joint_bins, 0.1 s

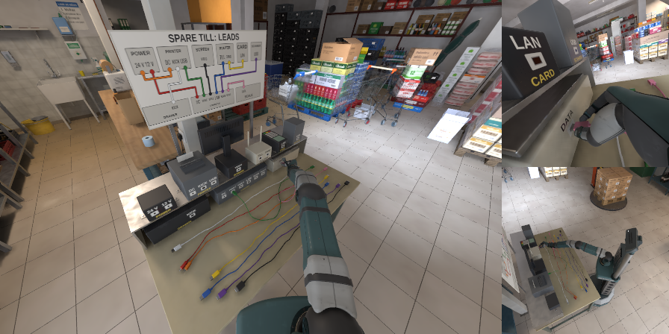R joints 10 78 46 -9 68, 919 -109 56, 71 45 -54, 54 -84 1, 0, tips 14 34 124, 16 60 125, 6 38 71. Torso joints 657. Base. Head -3 39. Camera 25 168 770, 77 -4 -63, -5 -100 0

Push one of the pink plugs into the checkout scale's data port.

128 130 126 129 128 0 128 128 128 128 128 128 128 128 128 128 128 128 128 128 128
